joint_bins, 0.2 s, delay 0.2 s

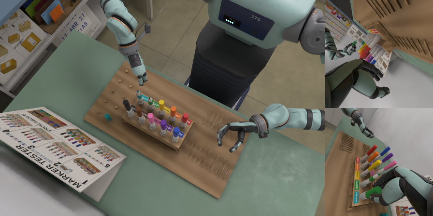R joints 61 78 -32 120 114 -79 26, 475 -202 184, 0 0 -100, 62 79 0, 13, tips 12 24 104, 18 50 105, 3 50 105. L joints 41 75 -53 132 -30 -35 22, 519 168 148, 100 0 1, 0 100 7, 26, tips 13 -20 105, 18 -59 105, 4 -59 106. Torso joints 187. Base. Camera 747 77 922, -28 -20 -94, -54 84 -2

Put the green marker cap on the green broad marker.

143 114 118 118 121 122 142 0 128 128 128 128 128 128 128 128 128 128 128 128 128 128 128 128 84 128 128 128 128 128 128 128 128 128 128 128 128 128
